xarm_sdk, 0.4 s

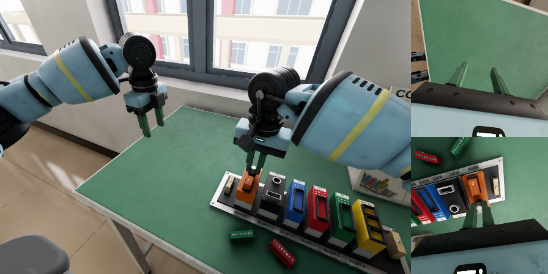R 551 56 109, 0 1 -100, 1 100 1, 12. L 549 359 148, 1 0 -100, 100 -1 1, 53. Base. Camera 218 37 438, 73 34 -60, 42 -91 0
right.set_servo_cartesian([550.9, 56.1, 109.3, 179.5, 0.0, 179.2])
right.set_gripper_position(96)
left.set_servo_cartesian([549.0, 358.9, 147.6, 179.6, -0.1, 89.5])
left.set_gripper_position(408)
base.move(0.0, 0.0, 0.0)

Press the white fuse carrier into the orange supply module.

right.set_servo_cartesian([551.3, 55.4, 107.1, 180.1, -0.1, 179.2])
right.set_gripper_position(181)
left.set_servo_cartesian([549.8, 358.7, 147.4, 179.7, -0.1, 89.5])
